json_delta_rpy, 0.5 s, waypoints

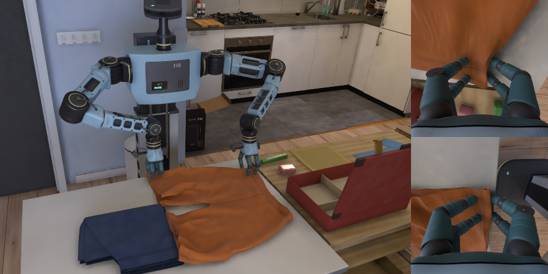R 315 -119 794, 11 0 -99, -99 0 -11, 20, tips 19 -11 126, 19 26 130, -19 27 130, -19 -3 124. L 403 280 798, 16 0 -99, -99 1 -16, 33, tips 19 24 131, 19 -25 131, -19 -25 131, -19 23 131. Base. Camera 1579 -430 1677, -81 34 -47, 37 93 4

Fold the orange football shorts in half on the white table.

{"right": {"position": {"x": 12.9, "y": -0.7, "z": -2.0}, "rotation": {"roll": -0.2, "pitch": -3.3, "yaw": -0.2}, "grip": 0.00, "thumb": {"thumb_x": 0.0, "thumb_y": -1.7, "thumb_z": 3.3}, "index": {"index_x": 0.0, "index_y": -18.2, "index_z": -2.9}, "middle": {"middle_x": 0.0, "middle_y": -16.7, "middle_z": -2.4}, "ring": {"ring_x": 0.0, "ring_y": -5.2, "ring_z": 4.5}}, "left": {"position": {"x": 3.7, "y": 0.7, "z": -3.2}, "rotation": {"roll": 0.0, "pitch": -1.9, "yaw": 0.0}, "grip": 0.00, "thumb": {"thumb_x": 0.0, "thumb_y": -19.1, "thumb_z": -6.3}, "index": {"index_x": 0.0, "index_y": 30.2, "index_z": -12.0}, "middle": {"middle_x": 0.0, "middle_y": 30.0, "middle_z": -12.0}, "ring": {"ring_x": 0.0, "ring_y": -28.2, "ring_z": -11.4}}, "base": {"forward": -0.4, "left": 0.0, "turn_left": 0.0}}
